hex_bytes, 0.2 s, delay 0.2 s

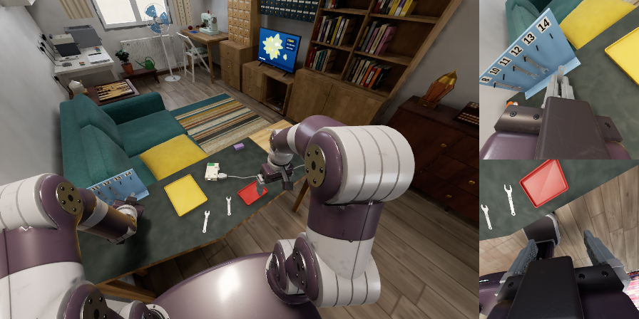R 122 533 364, 0 100 0, 94 0 34, 94. L -436 611 349, -45 56 70, 81 58 6, 9. Base. Camera 716, 0 73 69, 100 0 0

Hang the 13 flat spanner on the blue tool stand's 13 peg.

80080080080080080000084E7C08B088C9134A1FFF800800800
